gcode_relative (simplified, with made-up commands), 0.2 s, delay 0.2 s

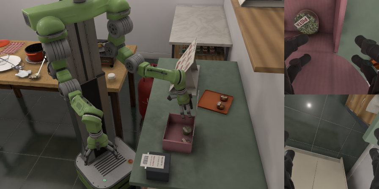R 481 -267 128, 5 -2 -100, 50 87 1, 126, tips 19 -74 146, 18 74 147, -18 74 146, -18 -74 147. L 540 297 109, 23 17 -96, -61 79 0, 71, tips 18 43 147, 18 -44 146, -18 -43 146, -18 43 146. Base. Camera 1226 -607 1098, -61 51 -61, 66 75 -4

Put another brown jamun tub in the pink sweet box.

T1 G91 G1 X0.0 Y0.0 Z0.0 A0.0 B0.0 C0.0 S125.8
T2 G91 G1 X-25.4 Y47.1 Z1.6 A-2.1 B2.6 C2.5 S71.5
